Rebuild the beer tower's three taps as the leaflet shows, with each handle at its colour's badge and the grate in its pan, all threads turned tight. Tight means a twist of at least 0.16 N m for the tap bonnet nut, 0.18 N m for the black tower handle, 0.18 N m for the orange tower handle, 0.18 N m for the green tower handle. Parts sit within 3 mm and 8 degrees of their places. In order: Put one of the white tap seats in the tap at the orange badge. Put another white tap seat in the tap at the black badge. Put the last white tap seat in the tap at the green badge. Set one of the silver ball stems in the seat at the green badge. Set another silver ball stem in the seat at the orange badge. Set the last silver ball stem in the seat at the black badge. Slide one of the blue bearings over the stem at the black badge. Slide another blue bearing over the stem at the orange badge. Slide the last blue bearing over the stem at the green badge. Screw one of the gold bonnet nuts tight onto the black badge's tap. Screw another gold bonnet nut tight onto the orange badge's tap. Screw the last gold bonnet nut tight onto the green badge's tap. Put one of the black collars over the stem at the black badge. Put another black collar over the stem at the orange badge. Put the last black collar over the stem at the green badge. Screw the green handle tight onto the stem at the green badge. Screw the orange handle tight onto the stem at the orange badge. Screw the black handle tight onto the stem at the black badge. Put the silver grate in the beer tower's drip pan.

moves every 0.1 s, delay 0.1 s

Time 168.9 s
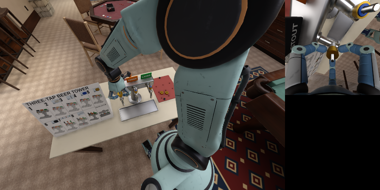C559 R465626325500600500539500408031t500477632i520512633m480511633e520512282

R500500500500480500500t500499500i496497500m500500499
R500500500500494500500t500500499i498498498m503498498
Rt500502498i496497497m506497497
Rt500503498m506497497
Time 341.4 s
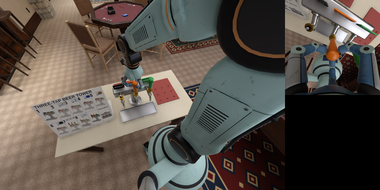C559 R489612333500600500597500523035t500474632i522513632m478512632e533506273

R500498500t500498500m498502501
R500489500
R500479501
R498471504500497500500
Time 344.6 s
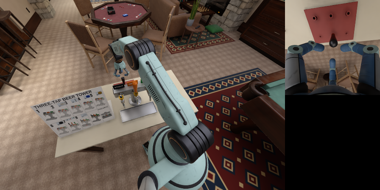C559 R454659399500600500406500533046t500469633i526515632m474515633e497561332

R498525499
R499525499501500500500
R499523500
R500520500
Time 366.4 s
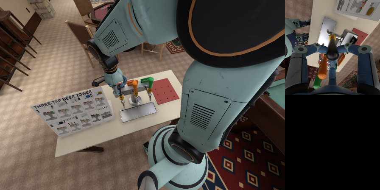C559 R465612326500600500495500600026t500479632i519510632m482510632e524508278

R500500501500555500500
R500500501500556500500
R500500500500555500500
R500500500500556500500
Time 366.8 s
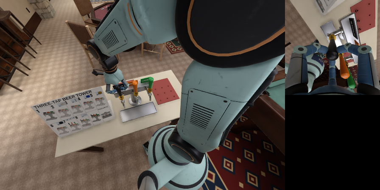C559 R465612326500600500571500571026t500479632i518510632m482510633e524508278

R500500501500556500500
R500500501500555500500t500503499i494499497m505497497
R500500501500555500500t500501500i498499499m502499499
R500500500500549500500t500499500i501500500m499500500
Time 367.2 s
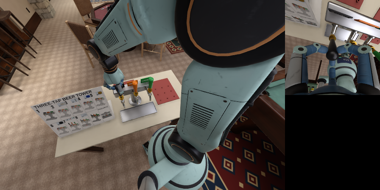C559 R465612326500600500600500495026t500479632i518510632m481510633e524508279

R500500500500509500500t500497500i503501500m498501500
R500500500500468500500t500496500i503502500m498501500
R500500500500449500500
R500500500500444500500t500499500
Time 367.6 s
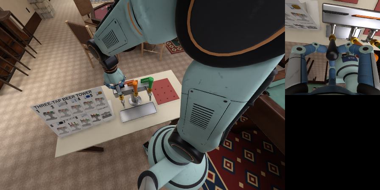C559 R465612326500600500600500499032t500475632i521511632m479511633e524508278

R500500500500443500500i501501500m499501500
R500500500500444500500
R500500500500444500500
R500500500500444500500
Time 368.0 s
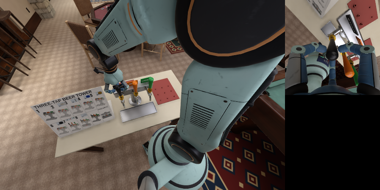C559 R465612326500600500568500574034t500475632i522512632m478512633e524508278

R500500500500444500500
R500500500500445500500
R500500500500444500500
R500500500500445500500
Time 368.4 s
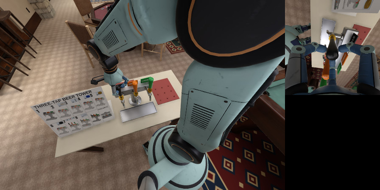C559 R465612326500600500491500600034t500475632i522512632m478512633e524508278

R500500500500444500500
R500500500500444500500
R500500500500445500500
R500500500500446500500
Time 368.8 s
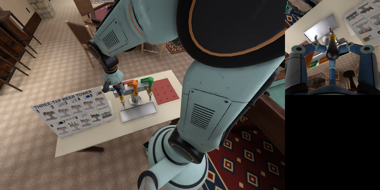C559 R465612326500600500420500560034t500475632i522512632m478512633e524508278

R500500500500444500500
R500500500500444500500t500505500i496498500m505497499
R500500500500445500500
R500500500500449500500i496498500
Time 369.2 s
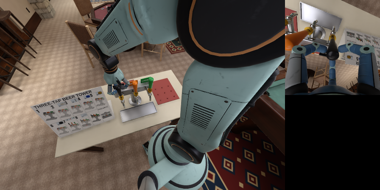C559 R465612326500600500402500481030t500477632i520511632m480511633e524508278

R500500500500467500500t500499500i499500500m501500500
Rt500501499i497498498m504499498
R500500500500498500500t500503497i494496496m507498496
Rt500504497i493496495m508497495
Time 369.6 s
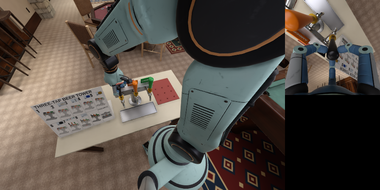C559 R465612326500600500417500444027t500479632i519511632m481510632e524508278

Ri494496496m507497496
R500499500500504500500t500505498i492495495m509496495
R500499500500523500500t500510495i486491490m515492490
R500500500500544500500t500514492i480489485m520489485
R500500500500554500500
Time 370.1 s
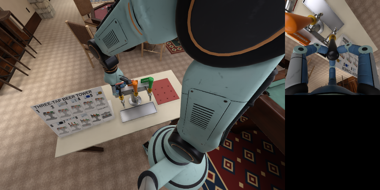C559 R465612326500600500410500457025t500480631i519510632m483510632e524508278

R500499500500556500500
R500499500500556500500t500514491
R500499500500556500500
R500499500500556500500
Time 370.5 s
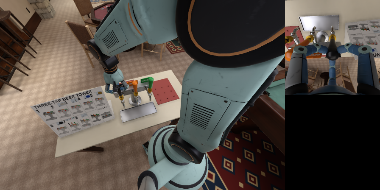C559 R465612326500600500407500536025t500480632i519510632m483509632e524508278

R500500500500556500500
R500500500500557500500
R499499500500557500500
R499499501500555500500
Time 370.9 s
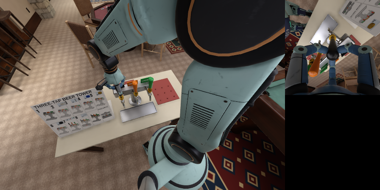C559 R465612326500600500465500594025t500480632i519510632m483509632e524508278

R499500501500553500500
R499500501500544500500
R499499501501532500500
R499499501501526500500
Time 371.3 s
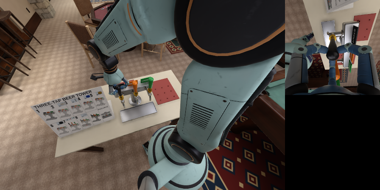C559 R465612326500600500538500592025t500480632i519510632m483509632e524508279

R499500501500526500500
R499500501500525500500
R499500502500524500500
R499499502500518500500
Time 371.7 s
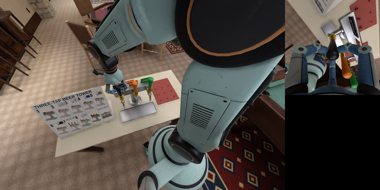C559 R465612326501600500570500571025t500480632i519510632m483510632e524508279

R499499502500512500500i479491485m518488485
R499500502500510500500
R500500502500509500500
R500499502500508500500
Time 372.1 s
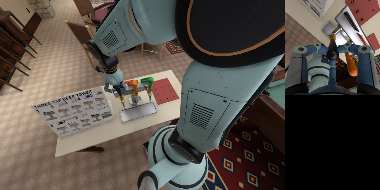C559 R465612326500600500584500555025t500480632i519509632m483510632e524508279

R500499502500508500500
R500500501500500500500i478492485m518487485
hold
hold
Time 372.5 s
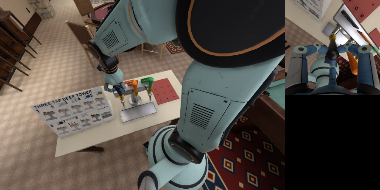C559 R465612326500600500587500548025t500480632i519510632m483510632e524508278

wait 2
Ri480491486m517488486
Rt500507496i489496494m509493494
R500499500t500499500i499500500m501500500
Rt500497500i502501500m498501500
Rt500495500i504502500m496502500
Rt500492501i507505500m492505500
